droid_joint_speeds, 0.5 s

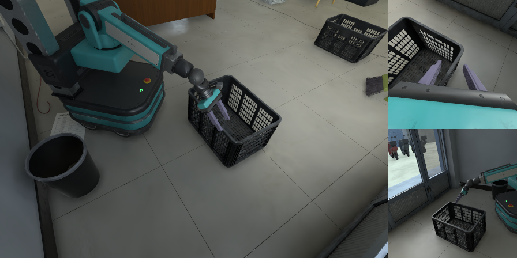R joints 18 76 21 1 -37 3, 712 -210 309, 60 -18 -78, -35 -94 -5, 70. Torso joints 126. Camera 676 -866 1032, -10 62 -78, 97 22 5

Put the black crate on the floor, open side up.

[-0.52, 0.02, 0.068, -0.84, -0.15, 1.26, 0.45, 0.000]
